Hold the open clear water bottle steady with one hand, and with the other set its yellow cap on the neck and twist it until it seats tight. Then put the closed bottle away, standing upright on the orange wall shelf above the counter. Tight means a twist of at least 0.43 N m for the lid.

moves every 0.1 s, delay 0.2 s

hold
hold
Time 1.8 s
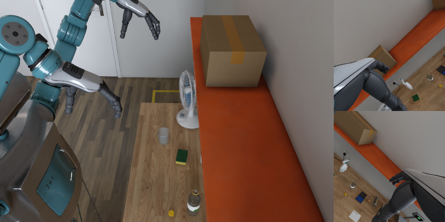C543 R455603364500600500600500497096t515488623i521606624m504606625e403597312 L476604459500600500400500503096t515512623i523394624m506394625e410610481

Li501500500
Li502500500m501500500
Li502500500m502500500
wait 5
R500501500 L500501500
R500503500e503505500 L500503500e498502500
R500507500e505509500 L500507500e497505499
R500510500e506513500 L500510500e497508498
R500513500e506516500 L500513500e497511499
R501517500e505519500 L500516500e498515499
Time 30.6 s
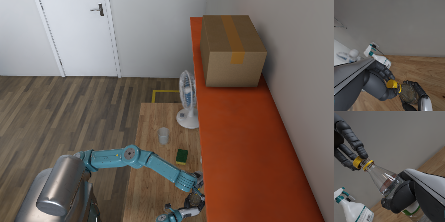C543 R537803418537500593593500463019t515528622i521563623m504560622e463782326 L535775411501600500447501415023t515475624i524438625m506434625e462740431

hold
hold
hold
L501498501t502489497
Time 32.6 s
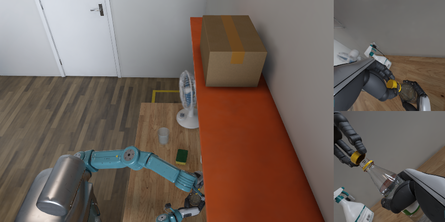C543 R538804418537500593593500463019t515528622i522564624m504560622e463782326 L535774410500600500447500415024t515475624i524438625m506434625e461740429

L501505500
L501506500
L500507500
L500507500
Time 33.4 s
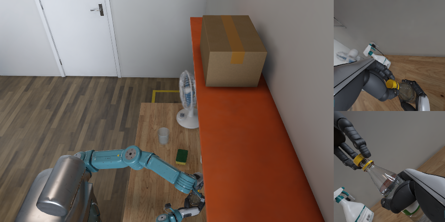C543 R538804418537500593593500463019t515528622i522564624m504560622e463782326 L535776410501600500447501415023t515475624i524439625m506435624e462742431

L501498500
L501498501
L501499502
hold
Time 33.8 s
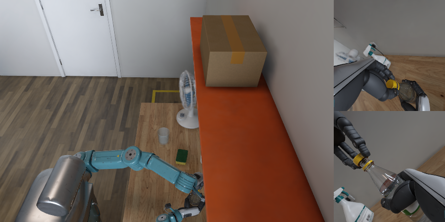C543 R538804418537500593593500463019t516528622i522564624m504560622e463782326 L535775410500600500447500415023t515475624i524439625m506435625e462742430

hold
hold
L501499500
L501497500
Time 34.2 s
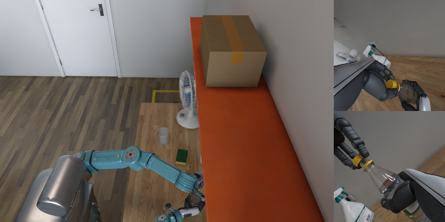C543 R538804418537500593593500463019t516528622i522564624m504560622e463782326 L535775410500600500447500415023t515475624i524439625m506435625e462742430

hold
hold
R500500501
hold
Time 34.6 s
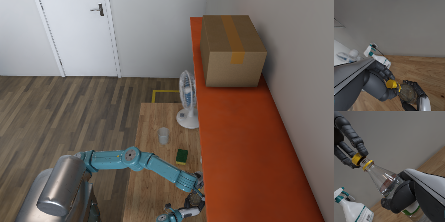C543 R538804418537500593593500463019t516528622i522564624m504560622e463782326 L535774410500600500447500415023t515475624i524439625m506435625e462741429

hold
L500502500
L501503500
L501504500
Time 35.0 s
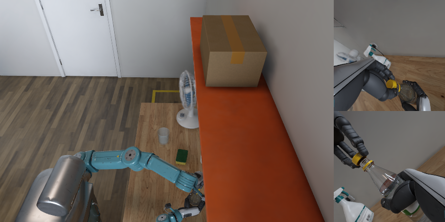C543 R538804418537500593593500463019t515528622i522564624m504560622e463782326 L535774410500600500447500415023t515475624i524439625m506435625e462741429

L500504500
L500504500
L500504500
L500504500
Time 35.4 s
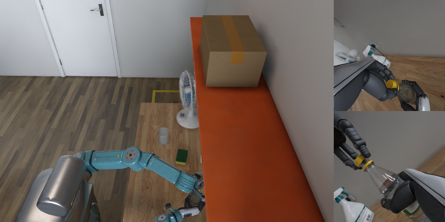C543 R538804418537500593593500463019t515528622i521564624m504560622e463782326 L535776410500600500447500415023t515475624i524439625m506435625e462742429

L500503500
L500502500
hold
hold
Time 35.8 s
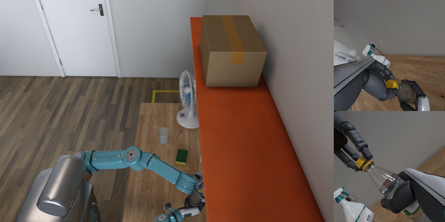C543 R538803418537500593593500463019t515528622i521564624m504560622e463782326 L535777410500600500447500415023t515475624i524439625m506435625e463742430

L500502500500508500500
L500502500500518500500
L500502500500528501500
L500502499499536501500e498495546
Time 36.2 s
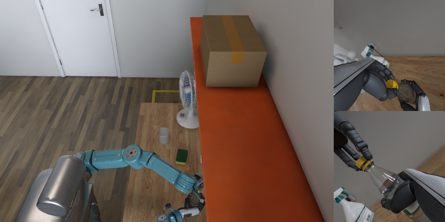C543 R538803418537500593593500463019t515528622i521564624m504560622e463782326 L535777410501600501441501420023t515475624i524439625m506435625e463742432

L500502499499541500500
L499502500499542500500
L499502500500542501500
L499502499500542501500e494509534
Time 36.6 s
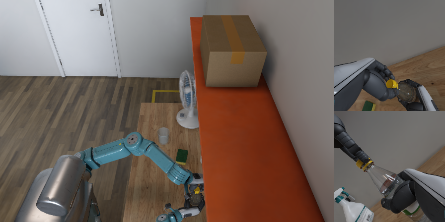C543 R538803418537500593593500463019t515528622i521564624m504560622e463782326 L535777409500600500408500460023t516475624i524439625m506435625e462740450

L499502500500541500500
L498502501499541500500
L499502501499541501500
L500502500500542501500
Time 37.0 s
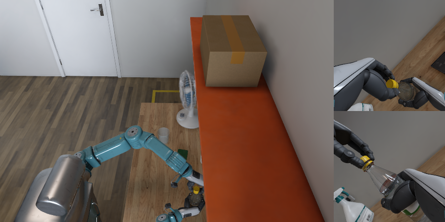C543 R538803418537500593593500463019t515528622i521563624m504560622e462782326 L534777409500600501402500518023t516475624i524439625m506435625e461744464

L499502501500542500500
L499502501500541500500
L500502502500540500500
L500502501500539500500
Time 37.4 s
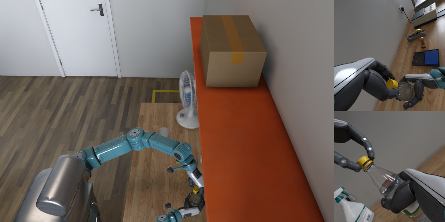C543 R538803418537500593593500463019t515528622i521563624m504560622e462782326 L534777409500600500429500570023t516475624i524439625m506435625e462750467

L500502501500533501500
L500501500500524501500
L499501500500514500500t498489497i499502499
L499502500501506500500
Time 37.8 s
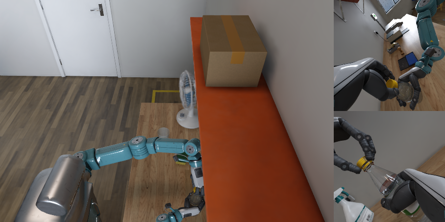C543 R538803418537500593593500463019t516528622i521564624m504560622e462782326 L534777410500600500472500596023t516475624i524439625m506435625e465752454

hold
hold
Lt498490498m500504499
L500501501t499496500i500501500m500502500
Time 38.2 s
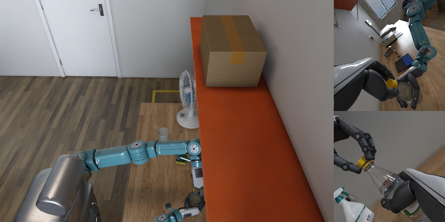C543 R538804418537500593593500463019t516528622i521564624m504560622e462782326 L534778410500600500481500598023t516475624i523438625m506435625e466749444

Lt500501500i500499500m500501500
Lm500499500
Lt500501500i500498500m500498500
Lt500502500i500497500m500497500
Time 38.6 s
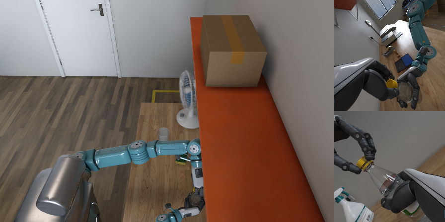C543 R538803418537500593593500463019t516528622i521563624m504560622e462782326 L533777410500600500481500598025t516476625i524437625m506435625e466749445

Lt500504500i500496500m500496500
Lt499507500i500489500m500492500
Lt499504500
Lm500495500
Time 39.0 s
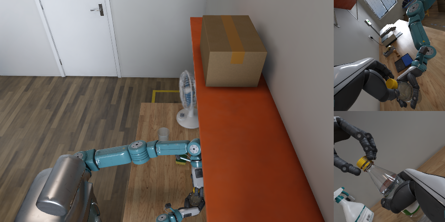C543 R538803418537500593593500463019t515528622i521563624m504560622e463782326 L534778410500600500480500598032t516479624i524433625m506430625e466749445

hold
Li500499500
hold
L501499500
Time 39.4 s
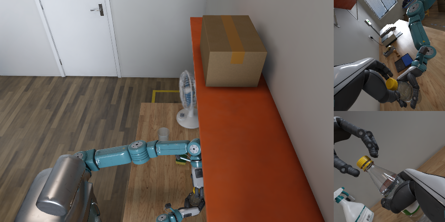C543 R538803418537500593593500463019t515528622i521563624m504560622e462782326 L534778410500600500480500598043t515482624i524425625m506424625e466749445

L501497500
L501496500500496500500
L501498500500491500500
L500501502500487500500
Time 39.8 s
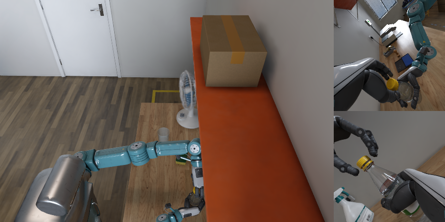C543 R538803418537500593593500463019t515528622i521563624m504560622e462782326 L534777410500600500480500598043t515482624i524424625m506424625e465748442

L500501500500486500500e496505532
L500500499499487500500
L500500500499487500500
L500500500499485500500
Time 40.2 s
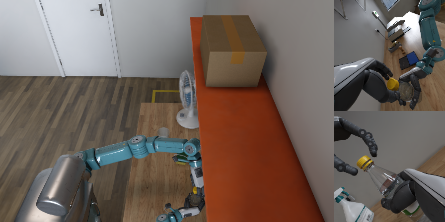C543 R538803418537500593593500463019t515528622i522563624m504560622e463782326 L534777410500600501462499593043t515482624i524424625m506424625e465751455

L500500500500474500500
L501500500500462500500
L501499500500455500500
L501500499500453500500e494483505
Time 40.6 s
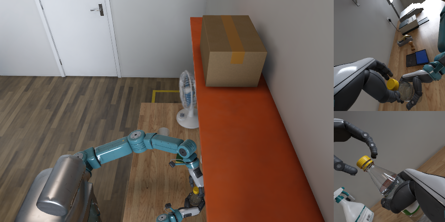C543 R538803418537500593593500463019t515528622i522563624m504560622e463782326 L534777410500600501435499576043t515482624i524424625m506424625e463751463

L501500499499453500500
L501500499499453500500
L502500500500453500500e502483473
L502499500500453499500
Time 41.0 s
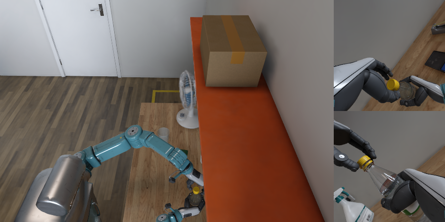C543 R538803418537500593593500463019t515528622i522563624m504560622e463782326 L534777410500600500402500519043t515482624i524424625m506424625e460745466

L501499500500453499500
L501500500500453500500
L501500500500455500500
L501500500500458500500
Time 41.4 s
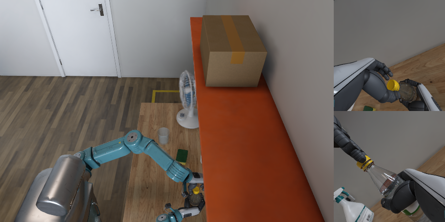C543 R538803418537500593593500463019t515528622i522563624m504560622e463782326 L535777410500600500412500453043t515482624i524424625m506424625e462740453

L500501500500470500500
L499501500500486500500
hold
hold
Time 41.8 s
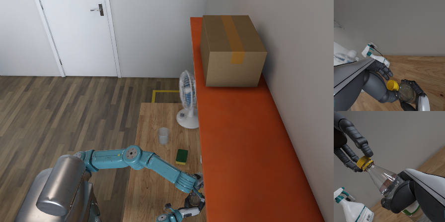C543 R538803418537500593593500463019t515528622i522563624m504560622e463782326 L535777410500600500447500415043t515482624i524424625m506424625e463742431

hold
L500501500
L499501501t500497500i500502500m500502500
Lt500494500i500504500m500504500
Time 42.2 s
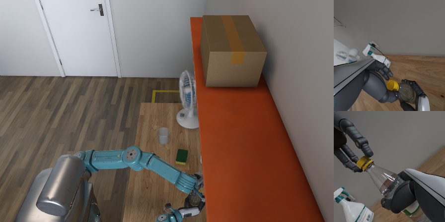C543 R538803418537500593593500463019t515528622i522563624m504560622e463782326 L535777410500600500447500415043t515482624i524424625m506424625e463742430

Lm500504500
Lt500495500i500504500m500504500
Lt500496500i500504500m500504500
L500500501t500496500i500504500m500504500
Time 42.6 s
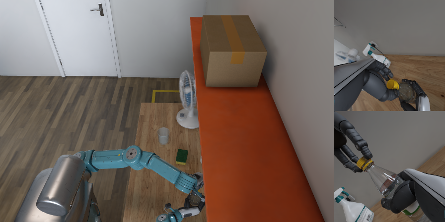C543 R538803418537500593593500463019t515528622i522563624m504560622e463782326 L535777410500600500447500415034t516477625i524428625m506428625e463742431

Rt503513497i499487496 Lt500501499i500504500m500504500
Lt500502499i500504500m500504500
Lt500502500i500504500m500499500
Li500504500m500499500
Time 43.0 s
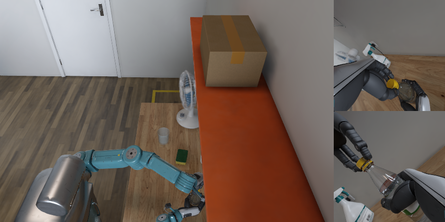C543 R538803418537500593593500463019t515528622i521563623m504560622e463782326 L535777410500600500447500415028t516476624i524433625m506432625e463742431

Li500504500
Li500502500
Lt500495499i500500499m500502500
Lt500492498i500501499m500503499
